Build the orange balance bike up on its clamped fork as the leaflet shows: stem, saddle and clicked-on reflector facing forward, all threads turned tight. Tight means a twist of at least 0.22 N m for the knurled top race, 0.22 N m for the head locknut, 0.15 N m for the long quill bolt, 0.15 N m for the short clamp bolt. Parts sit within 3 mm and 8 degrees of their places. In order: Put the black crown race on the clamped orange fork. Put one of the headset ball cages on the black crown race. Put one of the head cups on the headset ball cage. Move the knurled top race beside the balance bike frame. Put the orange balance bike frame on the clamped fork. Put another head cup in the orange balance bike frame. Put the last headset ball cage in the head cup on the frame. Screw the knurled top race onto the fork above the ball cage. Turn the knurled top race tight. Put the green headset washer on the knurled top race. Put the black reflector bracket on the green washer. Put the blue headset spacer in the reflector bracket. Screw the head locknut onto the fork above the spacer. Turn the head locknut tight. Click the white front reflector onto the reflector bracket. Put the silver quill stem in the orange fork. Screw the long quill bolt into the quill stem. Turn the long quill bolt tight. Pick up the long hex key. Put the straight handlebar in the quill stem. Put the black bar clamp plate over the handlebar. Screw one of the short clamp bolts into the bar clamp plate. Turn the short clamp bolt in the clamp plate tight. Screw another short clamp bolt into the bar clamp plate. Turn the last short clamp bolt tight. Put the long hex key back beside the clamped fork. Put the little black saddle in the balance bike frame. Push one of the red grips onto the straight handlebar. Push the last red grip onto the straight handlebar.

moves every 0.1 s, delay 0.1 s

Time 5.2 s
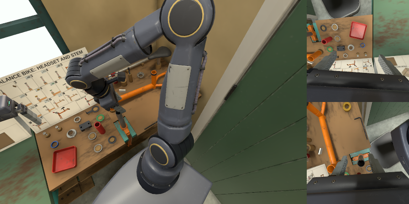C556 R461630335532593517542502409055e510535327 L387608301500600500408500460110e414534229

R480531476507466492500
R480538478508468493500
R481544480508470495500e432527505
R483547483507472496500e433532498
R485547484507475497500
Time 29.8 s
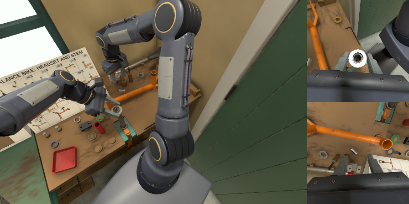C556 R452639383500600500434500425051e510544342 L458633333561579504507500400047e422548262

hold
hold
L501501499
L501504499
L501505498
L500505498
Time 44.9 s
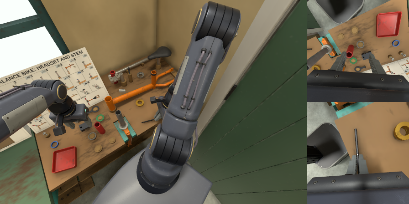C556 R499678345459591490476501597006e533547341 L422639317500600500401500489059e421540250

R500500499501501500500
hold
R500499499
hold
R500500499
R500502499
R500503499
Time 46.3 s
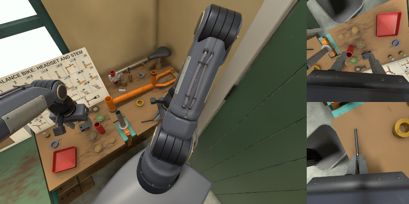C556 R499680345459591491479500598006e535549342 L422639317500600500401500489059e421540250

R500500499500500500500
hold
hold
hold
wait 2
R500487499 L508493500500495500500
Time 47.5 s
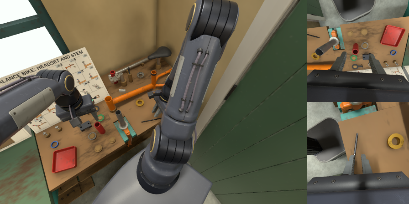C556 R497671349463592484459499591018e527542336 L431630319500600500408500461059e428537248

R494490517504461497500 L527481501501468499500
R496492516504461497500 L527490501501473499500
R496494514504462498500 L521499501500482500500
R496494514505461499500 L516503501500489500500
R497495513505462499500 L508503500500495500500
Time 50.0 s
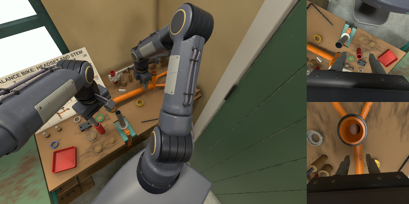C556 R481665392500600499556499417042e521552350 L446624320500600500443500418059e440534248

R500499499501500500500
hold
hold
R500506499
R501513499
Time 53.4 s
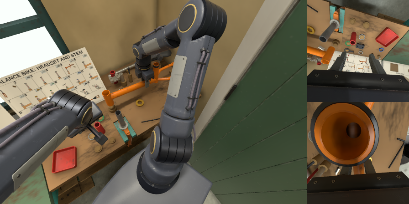C556 R485654386500600500556500417028e524546342 L435622310474592528427500432059e441528228

R515460476 L496503494
R516460476
R516460476 L500500499501500500500
R517463475
R519476472
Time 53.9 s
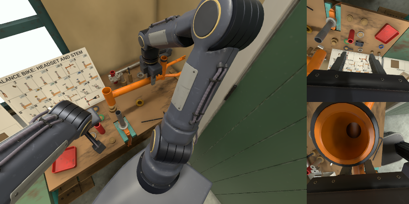C556 R494634373500600500556500417028e527533319 L433623309472590532425500433059e442527225

R520491471 L500499498
R515503477
R508507487
R504505495
hold
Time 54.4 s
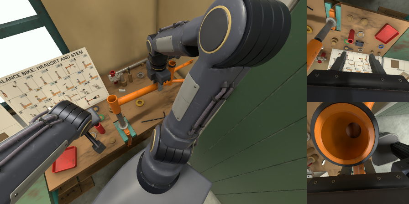C556 R501633363500600500556500417028e526529304 L433623309472590532426500433059e442527225

hold
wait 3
R500498499
R500501499
R500502498
R500502498
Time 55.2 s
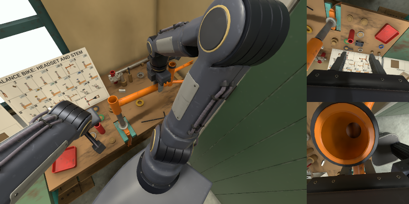C556 R501634363500600500556500417028e526529305 L433623309472590532426500433059e442527225

R500502498
R500502499
R501501499
R501501498
R500499498
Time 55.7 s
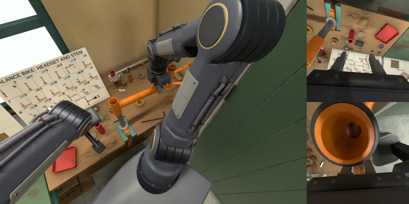C556 R501637363500600500556500417028e527530307 L433623309472591532426500433059e442527225

hold
R499496499500500500500
hold
R500498499
R500507498
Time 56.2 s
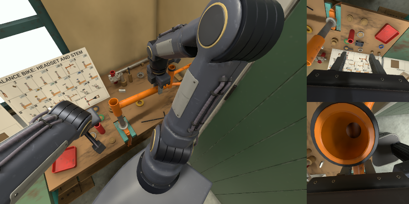C556 R501638363500600500556500417028e527530308 L433623309472591532426500433059e442527225

R500516498
R500522498
R500524499
R500525498
R500524499
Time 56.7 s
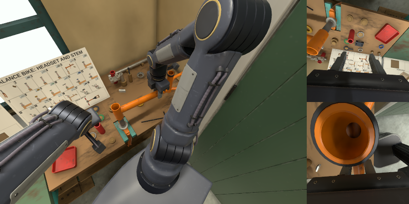C556 R501648363501600500556499417028e527532316 L433623309472590532425500433059e442527225

R500524498
R500524498
R500521498
R500515499
R500506498e503508509
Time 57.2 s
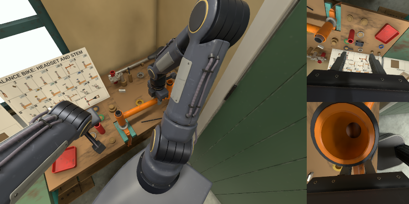C556 R501663363501600500556500417028e527538330 L433623309472590532425500433059e442527225

R500499498e503504504
Re501501499
hold
hold
R500497499
R500499499
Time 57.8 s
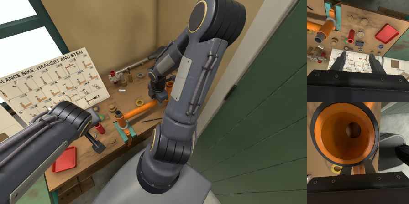C556 R501666363500600500556500417028e528540332 L433623309472591532426500433059e442527225

R500501499
R500502499
R500501499
R500501498
R500501498
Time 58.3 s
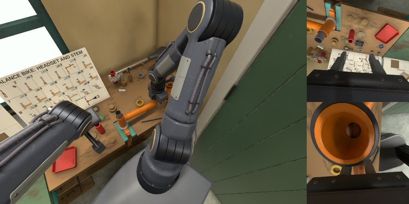C556 R501668363500600500556500417028e528541334 L433623309472591532426500433059e442527225

R500502498
R500502499
hold
R500496499
hold
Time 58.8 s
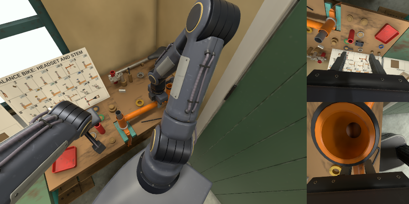C556 R501670363500600500556500417028e528542336 L433623309472590532426500433059e442527225

hold
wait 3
R500499499500500500512
hold
hold
hold
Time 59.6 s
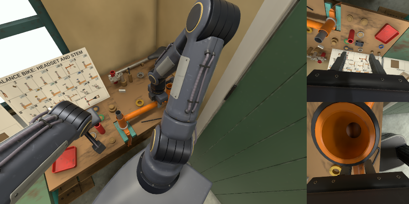C556 R501670363500600500556500417028e528542336 L433623309472590532426500433059e442527225

hold
hold
hold
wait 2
R500488498 L491495497497504498500
R499477500500500500521 L481491495493510495500
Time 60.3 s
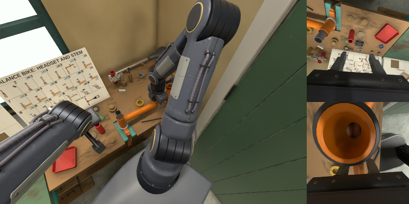C556 R501669363500600499556499417040e528542336 L433623309472591531425500434059e442527225

R496471507 L472493492488517491500
R492472518 L468497491483523489500
R485487534 L467502491481525490500
R479502547 L468505492482523492500
R477511553 L475507494487517495500
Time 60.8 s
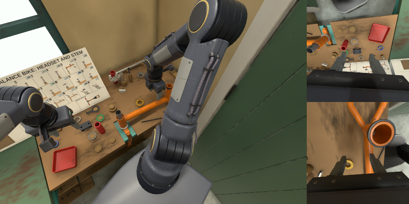C556 R497658374500600500556499417061e528539332 L418621305495599511406500465059e427529227

R478511554 L483506495492510497500
R478510553 L492503495496504499500
R478508552 L497501497
R477507552
R478505552
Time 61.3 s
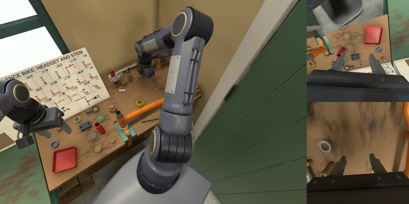C556 R484664403500600499556499417061e522556352 L411624304500600500403500477059e421532233

R479505550
R481505545
R487507531
R493508516
R498505505 L501499498
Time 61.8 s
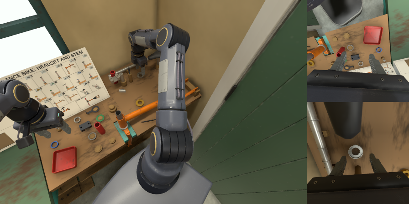C556 R475668425501600499556499417061e512574365 L411624304500600500403500477059e422532232

hold
R501499499501500501500
hold
hold
hold
R500505499
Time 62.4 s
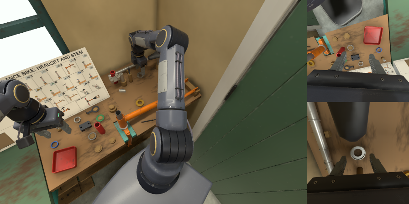C556 R475669426500600500556500417061e512575366 L411624304500600500403500477059e422532232

R500512499
R500516499
R500516499
R500514499
R500511498
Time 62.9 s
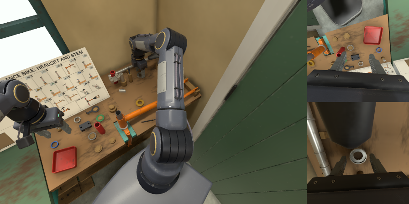C556 R475675426500600500556500417061e511579368 L411624304500600500403500477059e422532232

R500506498
R500501499
hold
R500498499501500500474
hold
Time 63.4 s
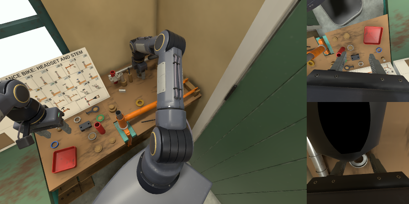C556 R475679426500600500556500417061e511581368 L411624304500600500403500477059e422532232

hold
hold
hold
hold
hold
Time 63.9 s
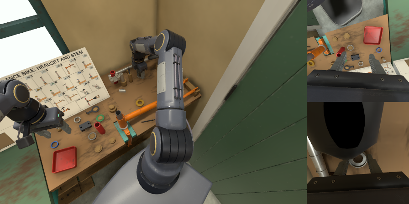C556 R475679426500600500556500417047e511580368 L411624304500600500403500477059e422532232

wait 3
R500489498
R499477495e504489496
R497467484
R496463473
R494459466
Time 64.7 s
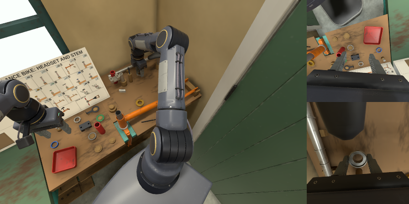C556 R474671423500600501556501417047e513574365 L411624303500600500403500477059e422532232

R493457463
R492457459
R492460457
R492465454
R492470450
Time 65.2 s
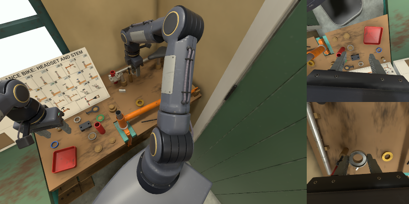C556 R470649404500600501556501417047e516553351 L411624304500600500403500477059e422532233

R491475447
R490478446
R490479447
R490479445
R491481446
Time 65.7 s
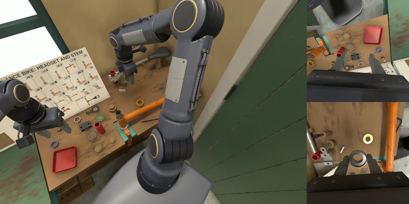C556 R465636377500600501556501417047e520539334 L411624304500600500403500477059e422532233

R490484444
R490491444
R490497443
R490501447
R491504453499500500500
